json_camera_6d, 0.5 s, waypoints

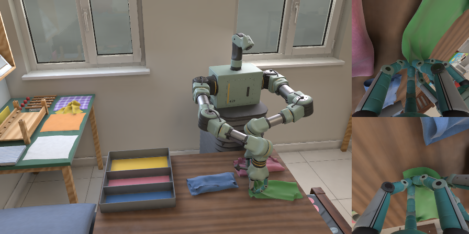R 363 337 1362, 2 88 47, 72 -34 61, 4, tips 0 -4 146, 13 6 143, -9 7 146. L 375 290 1422, -1 100 -7, 81 -3 -58, 4, tips 0 13 147, 7 -5 147, -8 -2 147. Base. Camera 973, -2 -88 -47
{"right": {"position": [0.363, 0.337, 1.362], "rotation": [-0.696, -0.324, 0.641, 0.718, -0.336, 0.610], "gripper": 0.004, "thumb": [0.000, -0.004, 0.146], "index": [0.013, 0.006, 0.143], "middle": [-0.009, 0.007, 0.146]}, "left": {"position": [0.375, 0.290, 1.422], "rotation": [0.584, 0.065, 0.809, 0.812, -0.028, -0.583], "gripper": 0.004, "thumb": [0.000, 0.013, 0.147], "index": [0.007, -0.005, 0.147], "middle": [-0.008, -0.002, 0.147]}, "base": [0.000, 0.000, 0.000]}

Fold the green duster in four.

{"right": {"position": [0.359, 0.341, 1.365], "rotation": [-0.696, -0.324, 0.640, 0.717, -0.336, 0.610], "gripper": 0.006, "thumb": [0.000, 0.008, 0.137], "index": [-0.003, -0.002, 0.133], "middle": [0.009, -0.005, 0.132]}, "left": {"position": [0.373, 0.293, 1.423], "rotation": [0.584, 0.066, 0.809, 0.811, -0.028, -0.584], "gripper": 0.000, "thumb": [0.000, 0.001, 0.141], "index": [-0.009, 0.006, 0.137], "middle": [0.009, 0.006, 0.136]}, "base": [0.000, 0.000, 0.000]}
